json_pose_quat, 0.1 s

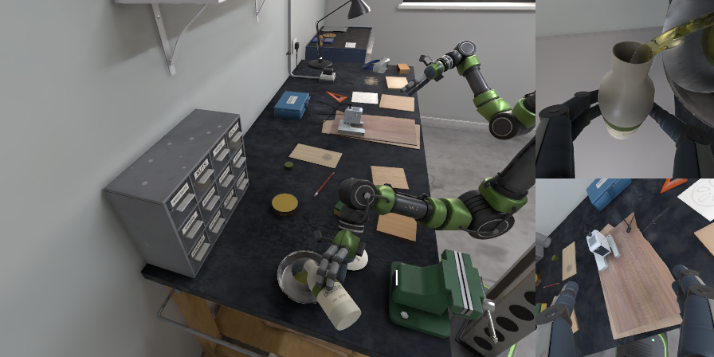R 579 -236 181, 55 40 -73, 13 -91 -39, 126, tips 0 -75 146, 12 74 147, -12 74 147. L 283 697 110, -28 94 -18, -15 -22 -96, 55, tips 0 36 145, 12 -35 146, -12 -36 146. Camera 137 982 697, 57 -50 -65, -69 -73 -5
{"right": {"position": [0.579, -0.236, 0.181], "rotation": [0.211, -0.931, -0.003, -0.297], "gripper": 0.126, "thumb": [0.000, -0.075, 0.146], "index": [0.012, 0.074, 0.147], "middle": [-0.012, 0.074, 0.147]}, "left": {"position": [0.283, 0.697, 0.110], "rotation": [0.622, -0.766, -0.032, 0.158], "gripper": 0.055, "thumb": [0.000, 0.036, 0.145], "index": [0.012, -0.035, 0.146], "middle": [-0.012, -0.036, 0.146]}}

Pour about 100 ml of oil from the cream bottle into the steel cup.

{"left": {"position": [0.284, 0.696, 0.111], "rotation": [0.625, -0.764, -0.030, 0.161], "gripper": 0.040, "thumb": [0.000, 0.018, 0.141], "index": [0.012, -0.020, 0.144], "middle": [-0.012, -0.021, 0.143]}}
